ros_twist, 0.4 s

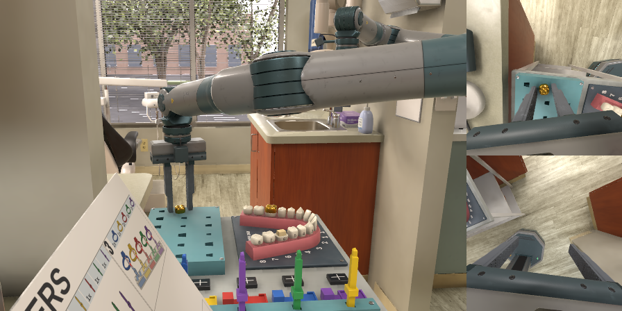R 477 -213 228, 0 0 -100, 0 -100 0, 128. L 768 282 16, 0 0 -100, -71 -70 0, 37. Base. Camera 246 1055 374, 42 -87 -24, -90 -44 0

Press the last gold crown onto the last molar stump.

right_twist: {linear: {x: 0.000, y: 0.000, z: 0.000}, angular: {x: 0.00, y: 0.00, z: 0.00}}
right_gripper: {position: 0.128}
left_twist: {linear: {x: 0.000, y: 0.000, z: -0.002}, angular: {x: 0.00, y: 0.00, z: -0.02}}
left_gripper: {position: 0.018}
cmd_vel: {linear: {x: 0.000, y: 0.000}, angular: {z: 0.000}}
